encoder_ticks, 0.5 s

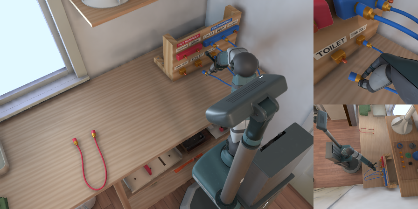R joints 33 25 110 17 57, 545 -273 75, 34 38 -86, 18 -92 -34, 1, tips 15 35 124, 16 57 125, 7 45 63. Torso joints 537. Base. Camera -252 579 1273, 53 -31 -79, -57 -82 -5
2425,2333,3303,2247,2701,1,15,35,124,16,57,125,7,45,63,537,0,0,2048

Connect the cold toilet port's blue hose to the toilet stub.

2421,2386,3188,2401,2840,0,17,50,120,18,42,119,7,45,63,537,0,0,2048
